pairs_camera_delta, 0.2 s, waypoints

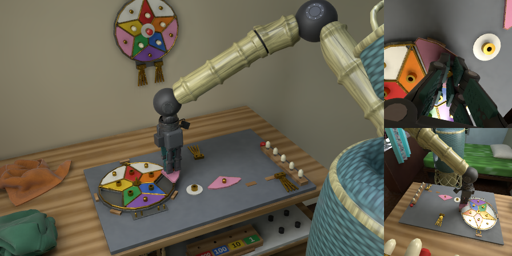R -66 125 1329, 4 88 48, 51 40 -76, 7. Camera 1626, -3 -87 -49

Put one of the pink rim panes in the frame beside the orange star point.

position x=-21 y=+9 z=-1 rotation rx=+0.1 ry=+0.0 rz=+0.5 grip=-7
